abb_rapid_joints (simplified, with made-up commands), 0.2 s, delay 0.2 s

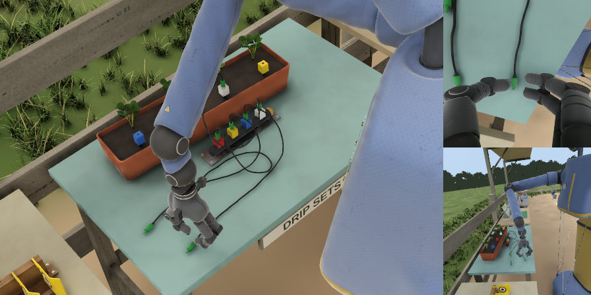R joints 87 10 -129 101 -51 -10 -3, 616 29 43, 0 1 -100, -100 -3 0, 24, tips 0 -24 158, 15 22 160, -15 22 160. Torso joints 915. Base. Camera -218 844 1622, 44 -52 -73, -82 -56 -10
MoveAbsJ [87.3,10.0,-129.1,101.2,-51.1,-10.0,-3.2], v10, fine, tool0;
g_MoveTo 23.9;
Set_thumb [0.0,-24.3,158.3];
Set_index [15.2,22.1,159.8];
Set_middle [-15.2,22.2,159.8];
Set_torso [915.1];
Set_base [0.0,0.0,0.0];

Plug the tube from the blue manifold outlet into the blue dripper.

MoveAbsJ [83.1,12.0,-126.1,99.3,-52.8,-12.8,-7.6], v100, fine, tool0;
g_MoveTo 24.1;
Set_index [15.2,22.1,159.9];
Set_middle [-15.2,22.2,159.9];
